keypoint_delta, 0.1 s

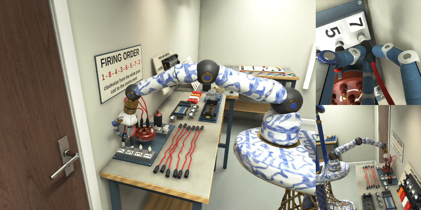R -182 524 908, -27 95 15, -39 -25 89, 10, tips 0 -12 145, 13 8 145, -11 6 145. Base. Camera 623, -1 37 93, 100 3 0

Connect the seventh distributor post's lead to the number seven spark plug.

R498508501507503477494497507t500527482i466481470m534481469 B500500500
